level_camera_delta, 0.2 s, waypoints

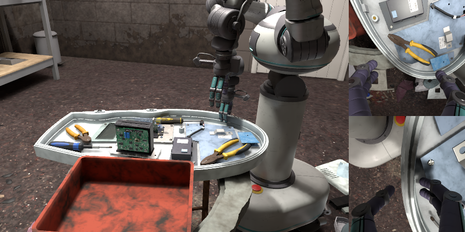R 172 419 846, 0 100 0, -49 0 -87, 29, tips 0 -20 96, 8 20 97, -8 20 97. L 111 262 638, 1 100 2, 43 -2 90, 70, tips 0 41 96, 8 -40 97, -8 -40 97. Camera 940, 0 44 90, 100 0 0

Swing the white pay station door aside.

R500500500500500500491t500505500i500495500m500495500 L485496506501519501490t500496500i500503500m500503500
